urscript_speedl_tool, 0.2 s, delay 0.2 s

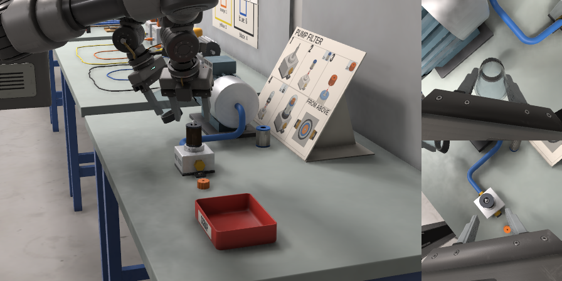R -45 448 1546, 11 91 41, 98 -3 -19, 58. L -126 504 1843, 44 90 -1, -53 25 -81, 57. Base. Camera 596, 0 31 95, 100 1 0

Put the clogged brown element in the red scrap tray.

speedl(in_tool([0.003, -0.005, 0.136, 0.01, 0.03, 0.04]), a=5) # right
rq_move(127) # right
speedl(in_tool([0.000, 0.000, 0.000, 0.00, 0.00, 0.00]), a=5) # left
rq_move(145) # left
set_base([0.000, 0.000, 0.00])
